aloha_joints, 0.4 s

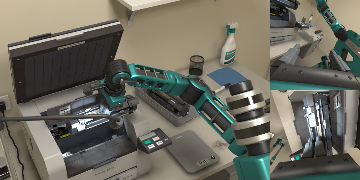R joints 111 36 -81 72 -99 105 -15, 572 -270 364, 32 -15 -94, 68 -65 34, 11. L joints 42 33 -18 106 -57 87 -27, 380 82 298, -28 -94 -21, -93 21 31, 94. Torso joints 125. Camera 216 625 1146, 22 -78 -58, -96 -27 0
[0.735, 0.568, -0.307, 1.852, -0.999, 1.518, -0.476, 1.00, 1.944, 0.633, -1.413, 1.249, -1.722, 1.837, -0.266, 0.12, 0.125]

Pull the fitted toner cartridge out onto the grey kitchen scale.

[0.735, 0.569, -0.306, 1.853, -0.998, 1.518, -0.474, 1.00, 1.981, 0.973, -1.394, 1.620, -1.680, 1.868, -0.314, 0.00, 0.124]
